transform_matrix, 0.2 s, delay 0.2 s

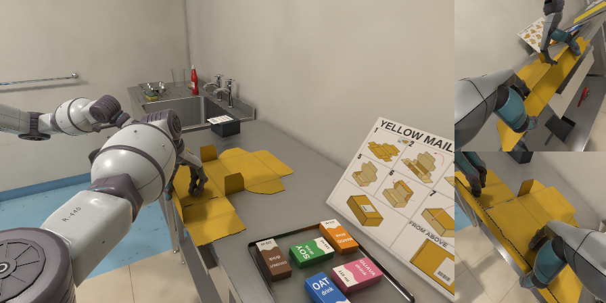R 713 -71 35, -26 -9 -96, 90 33 -28, 73, tips 21 11 153, 30 103 155, 6 106 155. L 676 169 54, 23 -12 -96, -83 49 -26, 44, tips 21 -26 153, 29 -90 155, 5 -90 155. Base. Camera 579 -737 523, 36 81 -46, 91 -41 -2
right matrix: -0.346 0.901 -0.260 0.713 0.938 0.333 -0.095 -0.071 0.001 -0.277 -0.961 0.035; gripper: 0.073; thumb: 0.021 0.011 0.153; index: 0.030 0.103 0.155; middle: 0.006 0.106 0.155
left matrix: -0.502 -0.832 0.235 0.676 -0.865 0.487 -0.123 0.169 -0.012 -0.265 -0.964 0.054; gripper: 0.044; thumb: 0.021 -0.026 0.153; index: 0.029 -0.090 0.155; middle: 0.005 -0.090 0.155
base: 0.000 0.000 0.000

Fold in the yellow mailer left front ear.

right matrix: -0.342 0.895 -0.287 0.713 0.940 0.324 -0.108 -0.073 -0.004 -0.307 -0.952 0.023; gripper: 0.083; thumb: 0.021 0.011 0.154; index: 0.031 0.121 0.153; middle: 0.006 0.107 0.155
left matrix: -0.502 -0.833 0.232 0.679 -0.865 0.487 -0.123 0.171 -0.010 -0.262 -0.965 0.051; gripper: 0.043
